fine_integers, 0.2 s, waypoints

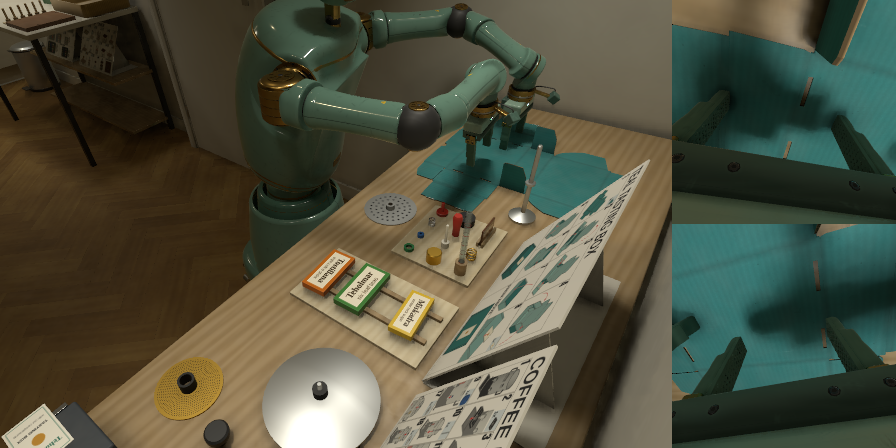R 566 21 55, 6 13 -99, -28 -95 -14, 86. L 641 202 15, 0 0 -100, -29 -96 0, 110. Base. Camera 625 -1056 666, -32 70 -63, 93 37 -6
56641,2058,5541,-29739,4376,-559,8615,64119,20208,1482,31071,-4636,5,10971,0,0,0

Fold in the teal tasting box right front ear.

51719,499,4788,-30178,4445,-303,8615,64031,20228,613,31130,-4673,-114,11000,7,13,0
